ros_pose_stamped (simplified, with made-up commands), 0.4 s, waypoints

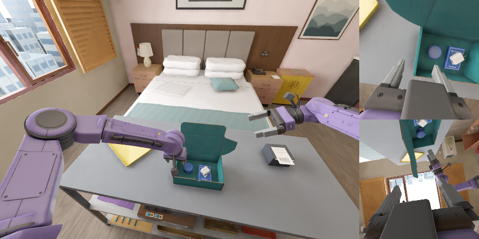R 608 -219 1165, -3 88 -47, -100 -4 0, 94. L 512 100 965, 26 0 -96, 1 -100 0, 69. Base. Camera 134 15 1551, 76 14 -64, 18 -98 0
right_pose: {position: {x: 0.6081, y: -0.2188, z: 1.1646}, orientation: {x: -0.618, y: 0.594, z: 0.371, w: 0.357}}
right_gripper: {position: 0.0940}
left_pose: {position: {x: 0.5120, y: 0.0999, z: 0.9649}, orientation: {x: -0.991, y: -0.007, z: -0.133, w: 0.000}}
left_gripper: {position: 0.0689}
base: {forward: 0.0000, left: 0.0000, turn_left: 0.000}

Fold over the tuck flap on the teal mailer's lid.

right_pose: {position: {x: 0.6133, y: -0.2022, z: 1.1562}, orientation: {x: -0.617, y: 0.593, z: 0.368, w: 0.363}}
right_gripper: {position: 0.0601}
left_pose: {position: {x: 0.5099, y: 0.1038, z: 0.9504}, orientation: {x: -0.991, y: -0.007, z: -0.133, w: 0.000}}
left_gripper: {position: 0.0674}
base: {forward: -0.0004, left: 0.0000, turn_left: 0.000}
